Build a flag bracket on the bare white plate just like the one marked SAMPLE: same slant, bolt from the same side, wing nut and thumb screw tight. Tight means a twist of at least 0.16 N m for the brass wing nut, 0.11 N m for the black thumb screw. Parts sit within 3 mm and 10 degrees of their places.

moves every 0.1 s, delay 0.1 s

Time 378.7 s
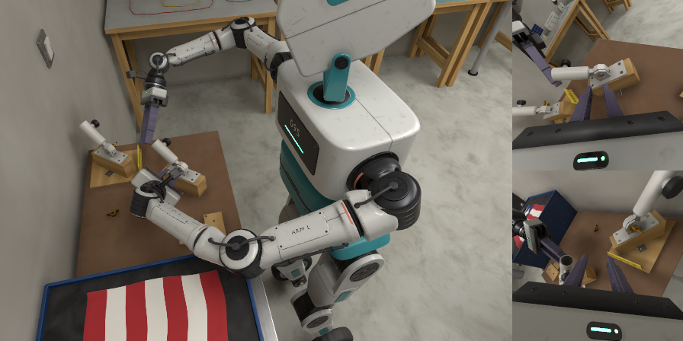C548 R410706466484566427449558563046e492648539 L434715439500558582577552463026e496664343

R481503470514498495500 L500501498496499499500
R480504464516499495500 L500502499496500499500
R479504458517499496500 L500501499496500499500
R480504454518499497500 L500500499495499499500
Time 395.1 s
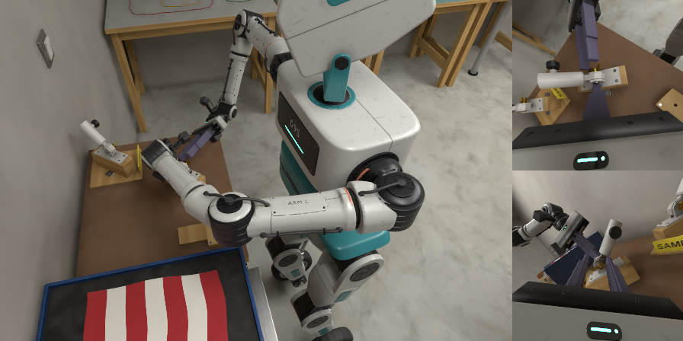C548 R444709453455499411433567533039e496643541 L439715441496586551585529457000e490644351

R501509500509500515500
R499503501516500530500
R500501500520500539500
R500500500514500527500
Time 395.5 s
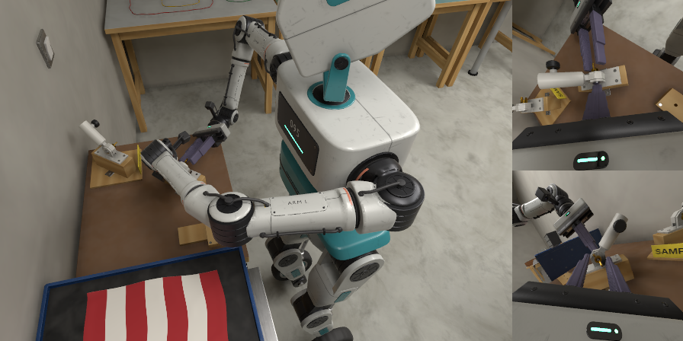C548 R445713453455500411419543541040e496647541 L439715441497586551585529457000e490644351

R500500500505500510500
hold
hold
R499500499500500500460
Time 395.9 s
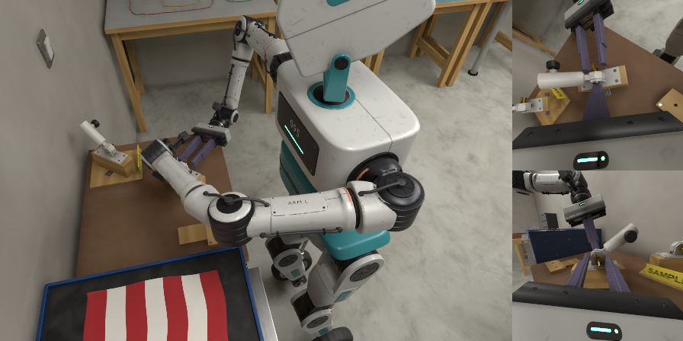C548 R445714453455500411412517544040e496647541 L439715441497586551585529457000e490644351

R498500498
hold
hold
hold
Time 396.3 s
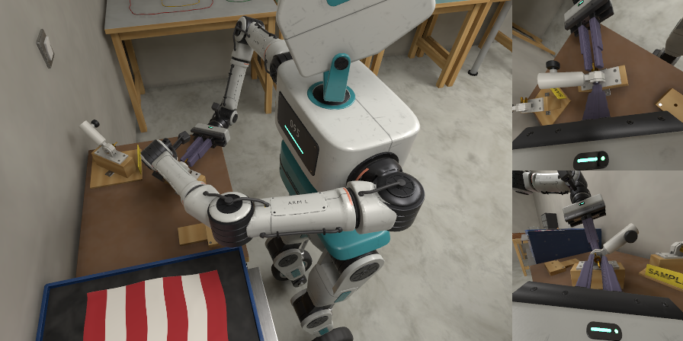C548 R445714452455500411412516544009e496647541 L439715441497586551585529457000e490644351

R500501500499501498500
R500501500492500485500
R500500500485500471500
R500500500483500464500
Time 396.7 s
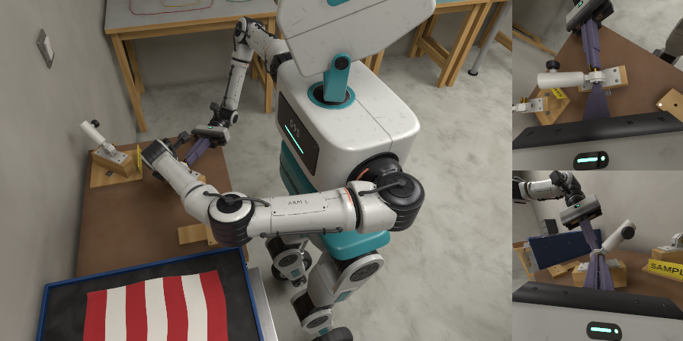C548 R445714452455499411416533542003e496648541 L439715441496586551585529457000e490644351

R500500500482500463500
R500500500482500464500
R500500500483500466500
R501500500489500478500
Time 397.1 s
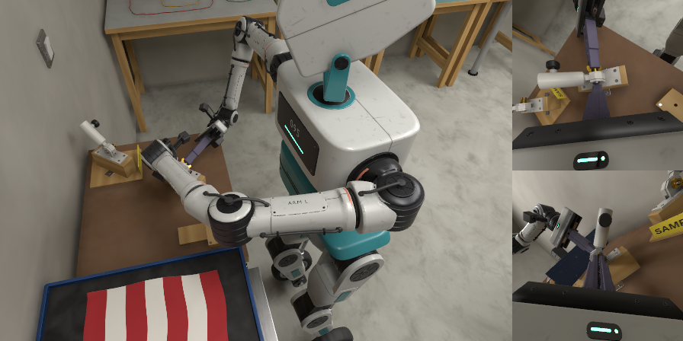C548 R445714452454500411447580527003e496648541 L439715441497586551585529457000e490644351

R501500500495500491500
hold
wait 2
R501500500499500498537
hold
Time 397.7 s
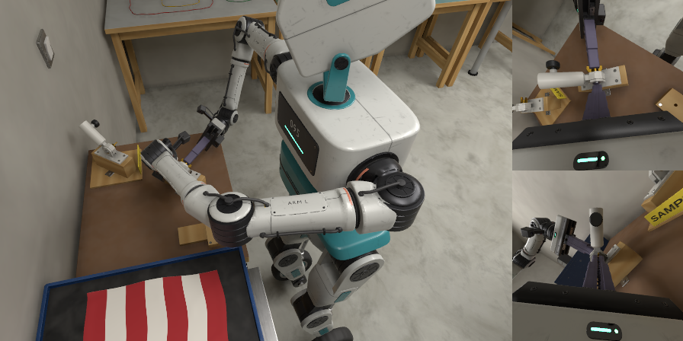C548 R445714452454500411457588522003e496647541 L439715441497586551585529457000e490644351

hold
hold
hold
hold
hold
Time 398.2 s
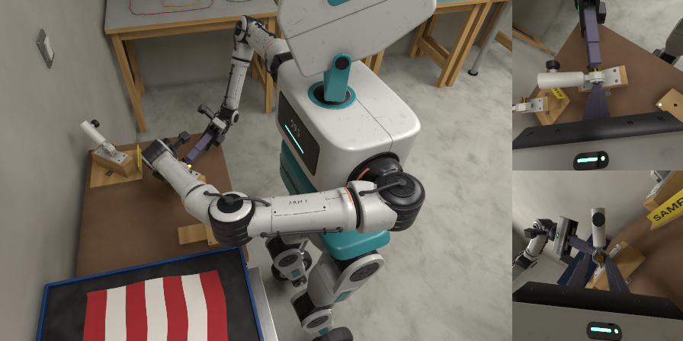C548 R446712452454499411458588521039e496647541 L439715441496586551585529457000e490644351

hold
R498505503 L501499502
R500505506 L499498499
R503501513 L496492491
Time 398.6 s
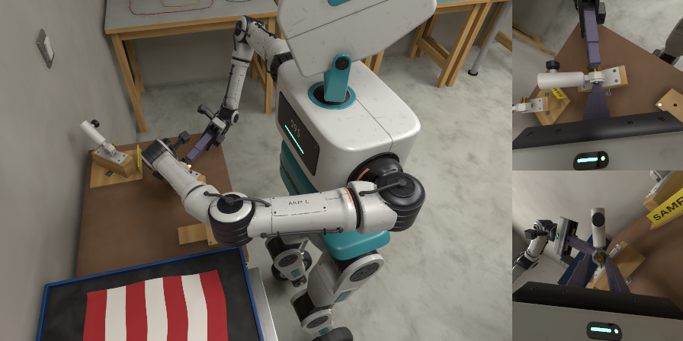C548 R445712452455498411458589520039e496647541 L439715441497586552585529457000e490644351

R508495523502500500500 L493483480
R512485527 L492475474
R514481527 L492470471e502481480
R512482524 L494472476
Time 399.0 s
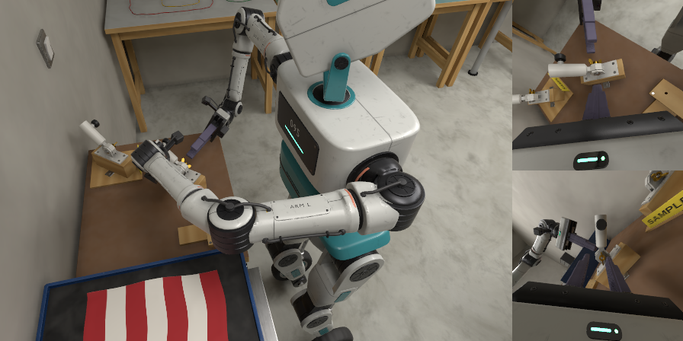C548 R450709461455500411458588521040e496640542 L436707432497585552585529457000e491641345

R508487517 L496481483
R504492509 L498490491
L499496497
hold
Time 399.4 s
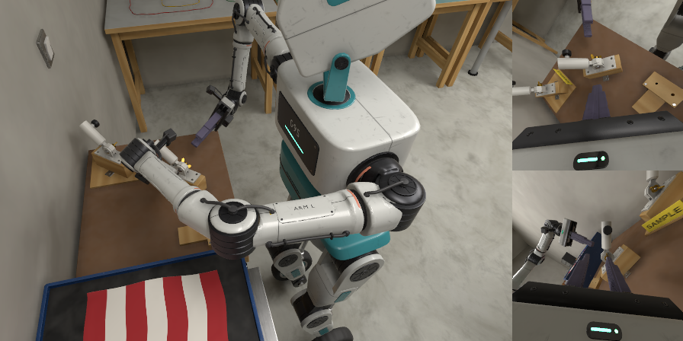C548 R453704468455500411458588521040e495631541 L435699426497585552585529457000e492636340

R500500500
L500500500
hold
hold
L500500500500500500540
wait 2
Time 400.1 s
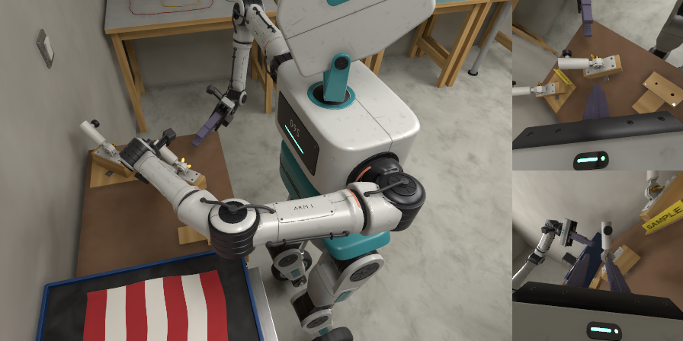C548 R453704468455500411458588521040e495631541 L435699426497585552585529457000e492636340

hold
hold
hold
hold
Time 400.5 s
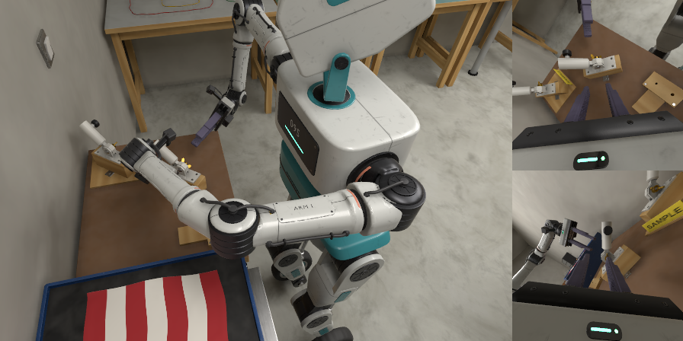C548 R453704468455500411458588521040e495631541 L435699426497585552585529457040e492636340

hold
hold
hold
hold
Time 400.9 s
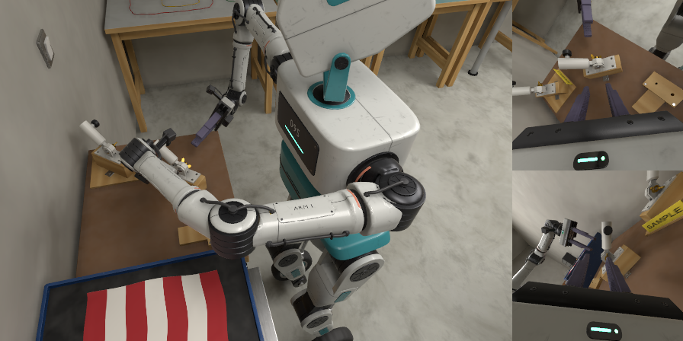C548 R453704468455500411458588521040e495631541 L435699426497585552585529457040e492636340

hold
hold
hold
hold
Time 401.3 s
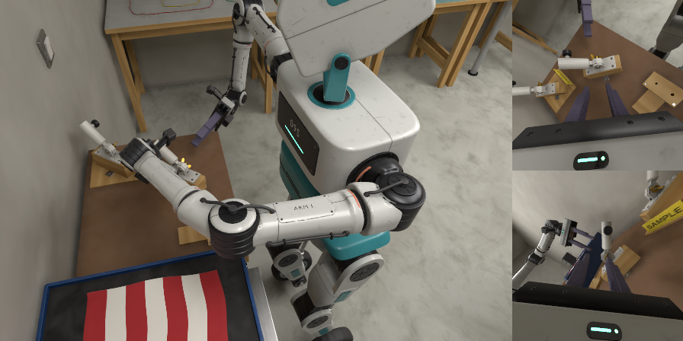C548 R453704468455500411458588521040e495631541 L435699426497585552585529457040e492636340

done
